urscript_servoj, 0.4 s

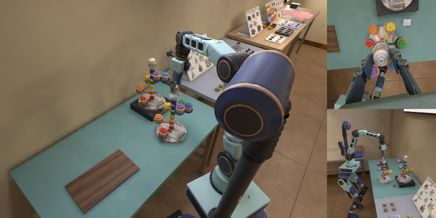R joints 4 18 -1 83 4 75 -37, 543 -31 362, 7 5 -100, 51 -86 -1, 45. Torso joints 326. Base. Camera -244 498 996, 66 -39 -64, -48 -88 4
servoj([0.0723, 0.3133, -0.0232, 1.4449, 0.0646, 1.3153, -0.6379])
rq_move(172)
set_torso([0.326])
set_base([0.000, 0.000, 0.0000])

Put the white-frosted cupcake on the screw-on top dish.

servoj([0.0709, 0.3134, -0.0238, 1.4579, 0.0612, 1.2986, -0.6361])
rq_move(174)
